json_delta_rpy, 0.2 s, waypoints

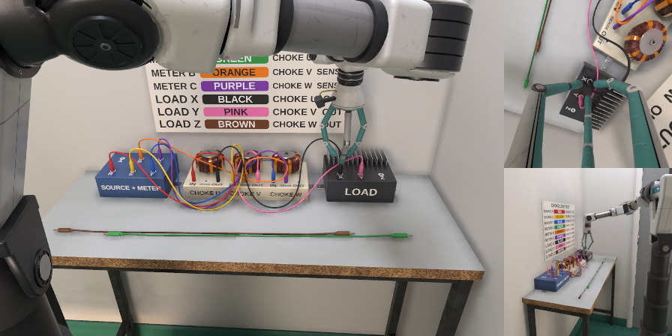R 477 -634 134, 6 -1 -100, 97 -24 7, 28, tips 0 -19 199, 17 10 199, -19 11 199. Base. Camera -383 -293 616, 86 -10 -50, -14 -99 -3

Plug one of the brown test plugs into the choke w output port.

{"arm": {"position": {"x": -27.0, "y": 23.9, "z": 30.0}, "rotation": {"roll": 0.3, "pitch": 0.7, "yaw": -5.5}, "grip": 0.15, "thumb": {"thumb_x": 0.0, "thumb_y": 0.1, "thumb_z": 0.0}, "index": {"index_x": 0.3, "index_y": 0.0, "index_z": -0.1}, "middle": {"middle_x": 1.0, "middle_y": -1.0, "middle_z": 0.0}}, "base": {"forward": 0.0, "left": 0.6, "turn_left": 0.0}}
